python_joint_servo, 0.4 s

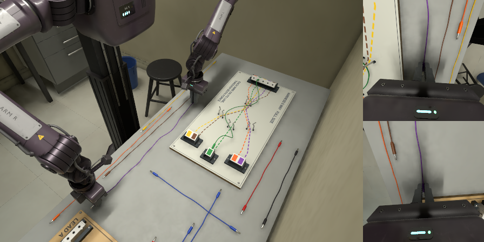R joints 67 86 -111 100 -46 -8 11, 307 -469 25, 0 0 -100, 100 -1 0, 6. L joints 69 36 -113 111 -61 -28 70, 311 120 26, 0 0 -100, -100 2 0, 6. Torso joints 828. Base. Camera 735 -578 772, -39 55 -74, 82 57 -1
right.servo_j([1.169, 1.504, -1.937, 1.738, -0.810, -0.142, 0.193])
right.gripper.move(0.006)
left.servo_j([1.211, 0.625, -1.981, 1.939, -1.067, -0.492, 1.228])
left.gripper.move(0.006)
torso.move(0.828)
base.move(0.000, 0.000, 0.000)

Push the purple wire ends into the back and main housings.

right.servo_j([1.293, 1.612, -1.802, 1.926, -1.070, -0.159, 0.273])
right.gripper.move(0.000)
left.servo_j([1.366, 0.702, -1.903, 2.129, -1.240, -0.377, 1.379])
left.gripper.move(0.000)
